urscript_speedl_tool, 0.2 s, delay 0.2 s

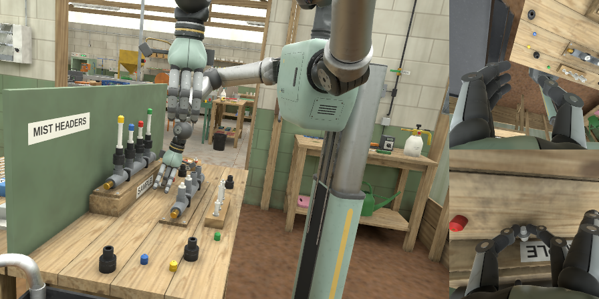R -193 462 1266, -23 97 -7, 2 -6 -100, 7, tips 0 -15 144, 23 98 134, 0 10 145, -23 98 134. L -78 86 689, 1 100 0, -14 0 99, 47, tips 0 33 144, 23 -31 147, 0 -31 147, -23 -31 147. Base. Camera 483, 3 22 97, 99 -12 0

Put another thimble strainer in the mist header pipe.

speedl(in_tool([-0.011, 0.003, -0.040, 0.00, 0.00, 0.00]), a=5) # right
rq_move(255) # right
set_thumb([0.000, 0.000, 0.000]) # right
set_index([0.000, -0.027, 0.015]) # right
set_middle([0.000, 0.000, 0.000]) # right
set_ring([0.000, -0.005, 0.003]) # right
speedl(in_tool([0.000, 0.000, 0.000, 0.00, 0.00, 0.00]), a=5) # left
rq_move(160) # left
set_thumb([0.000, 0.000, 0.000]) # left
set_index([0.000, 0.000, 0.000]) # left
set_middle([0.000, 0.000, 0.000]) # left
set_ring([0.000, 0.000, 0.000]) # left
set_base([0.000, 0.000, 0.00])
